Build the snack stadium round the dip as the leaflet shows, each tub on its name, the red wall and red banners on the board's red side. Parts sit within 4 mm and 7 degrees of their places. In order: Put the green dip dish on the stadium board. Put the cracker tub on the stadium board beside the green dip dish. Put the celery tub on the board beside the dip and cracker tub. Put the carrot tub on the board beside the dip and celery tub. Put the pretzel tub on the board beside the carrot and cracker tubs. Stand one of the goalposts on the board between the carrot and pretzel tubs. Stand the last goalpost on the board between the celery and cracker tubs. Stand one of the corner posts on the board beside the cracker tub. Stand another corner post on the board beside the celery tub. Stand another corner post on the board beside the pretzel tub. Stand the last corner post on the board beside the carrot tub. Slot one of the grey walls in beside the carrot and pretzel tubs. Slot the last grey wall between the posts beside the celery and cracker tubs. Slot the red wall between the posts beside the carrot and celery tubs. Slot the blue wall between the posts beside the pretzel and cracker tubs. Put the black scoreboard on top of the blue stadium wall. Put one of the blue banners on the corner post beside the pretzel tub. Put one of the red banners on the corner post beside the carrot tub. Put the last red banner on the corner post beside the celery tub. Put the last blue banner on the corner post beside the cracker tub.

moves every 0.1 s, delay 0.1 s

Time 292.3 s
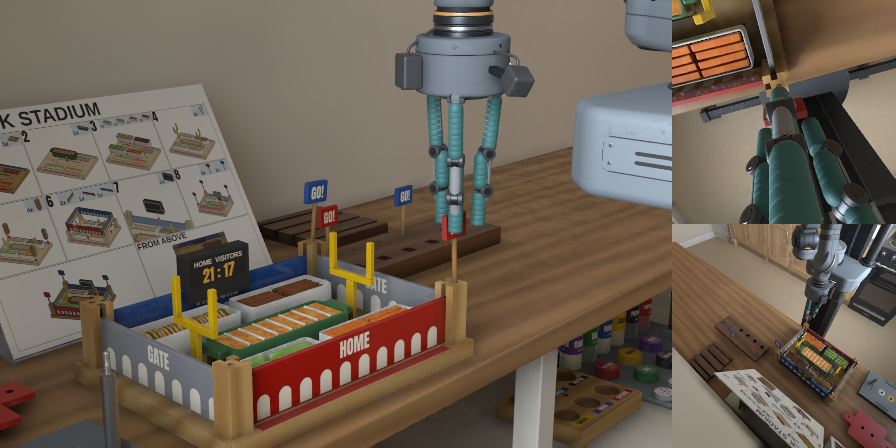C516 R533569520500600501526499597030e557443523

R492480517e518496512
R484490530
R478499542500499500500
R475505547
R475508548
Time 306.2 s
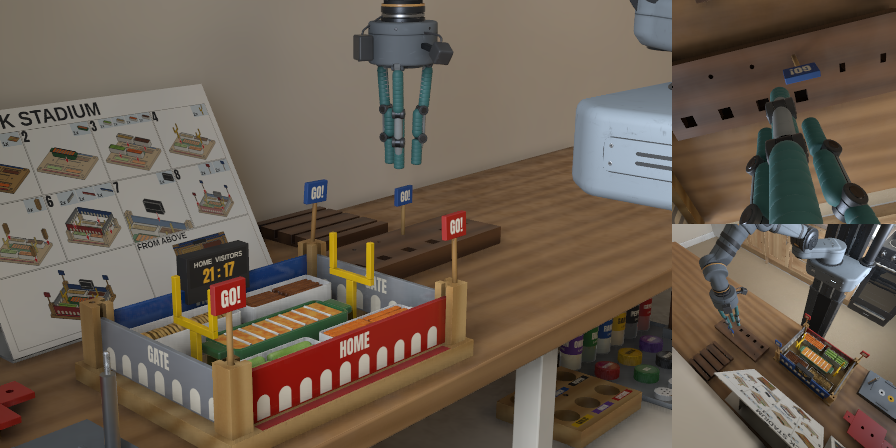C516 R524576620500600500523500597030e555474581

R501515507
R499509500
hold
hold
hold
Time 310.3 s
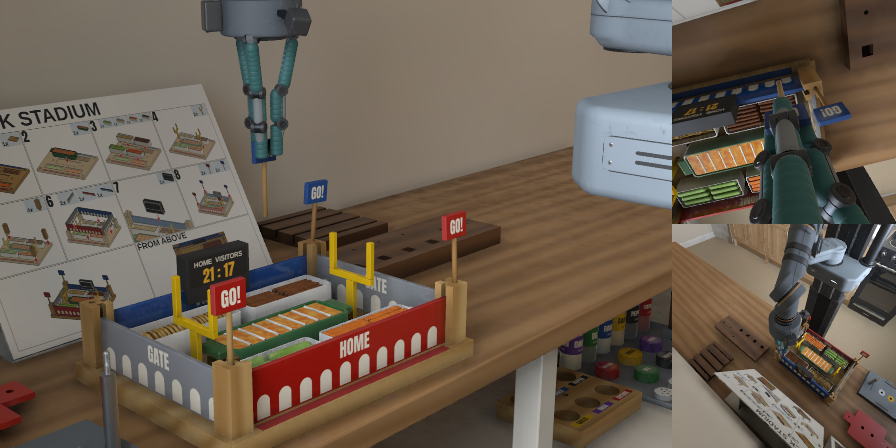C516 R475559557500600501525499597013e527461542

R467498458
R467499458e477512475
R468499458e477514475
R468499458500500501500
R467499458500501501500
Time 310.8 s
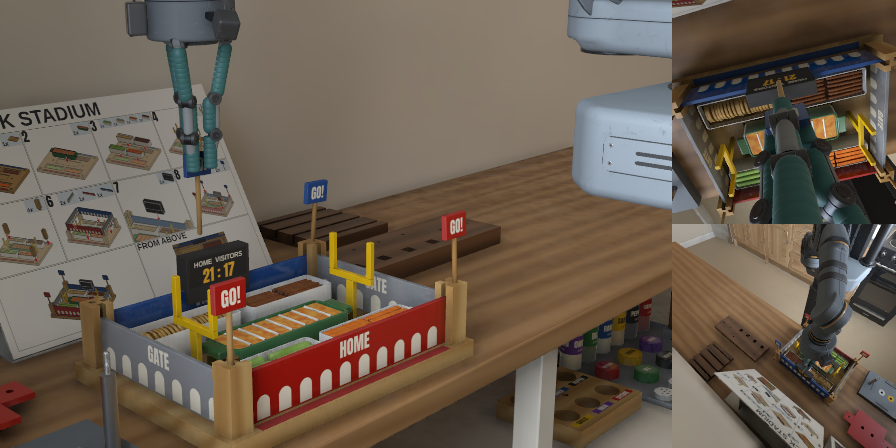C516 R455558532500600500525500597013e511468525

R467501457
R466503457
R467504458
R472507464
R477510470
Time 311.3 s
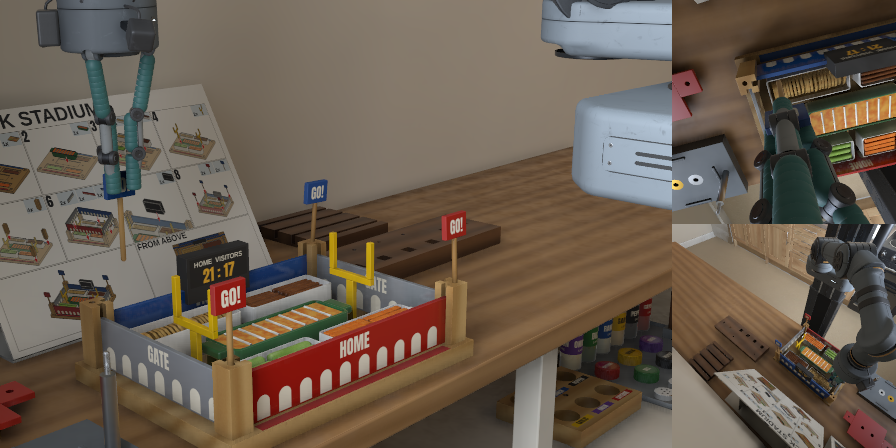C516 R439559511500600500526500597013e499477511

R485512482
R492512492
R497507498
R499502500500500501500
hold
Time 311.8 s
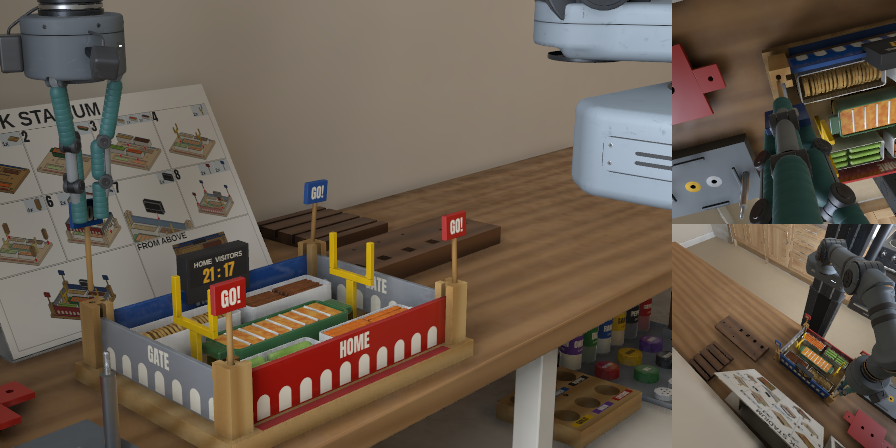C516 R433564504500600500526500597013e492486503

hold
hold
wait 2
R501502500
R501504500
R500506500
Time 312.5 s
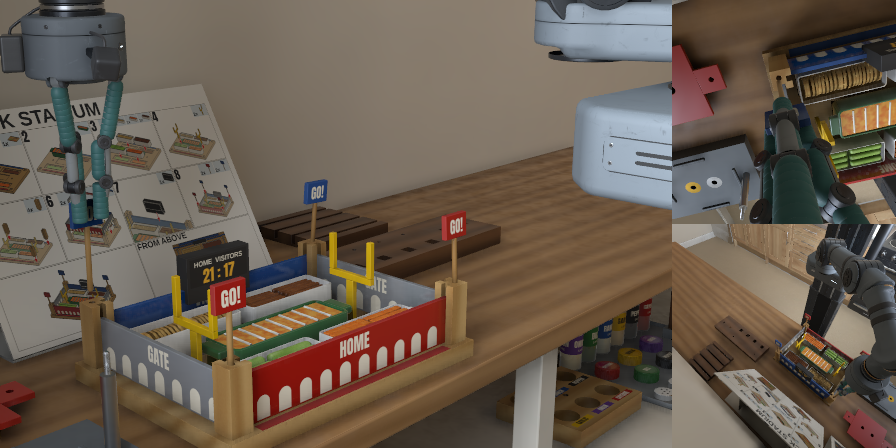C516 R434564504499600501526500597013e493486504

R499506500500501500500
R499506500
R500505500
R501505500
R500505500
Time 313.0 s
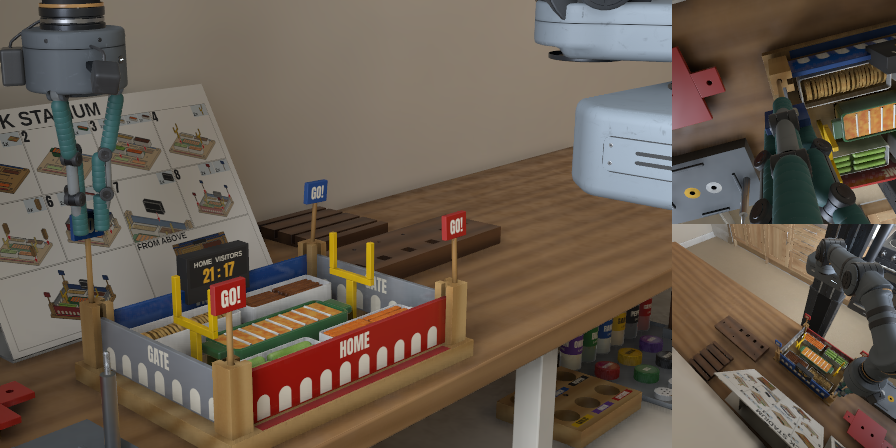C516 R434568504499600501526500596013e493488504

R500505500
R500505500
R500506500
R500506500
R500505500
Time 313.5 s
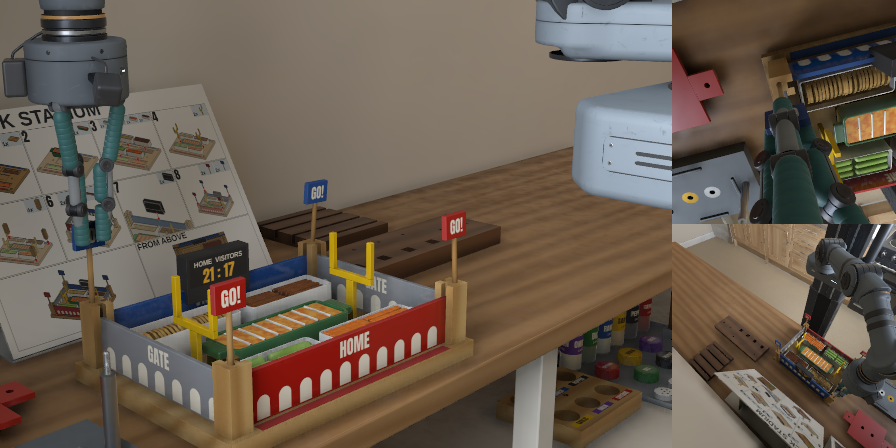C516 R434570504499600501526500596013e492489504

R500504500
hold
hold
hold
R500500500501500500510
R500500500501500500503
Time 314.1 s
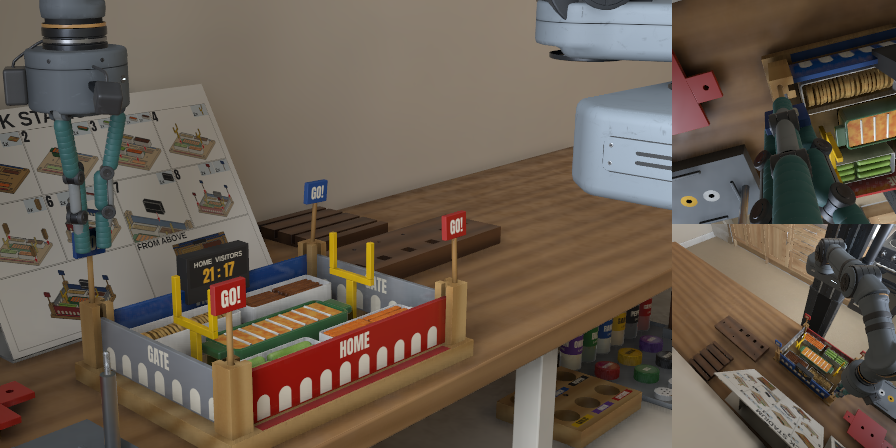C516 R434572504499600501526499596013e492489504

R500500499500500500517
hold
hold
hold
hold
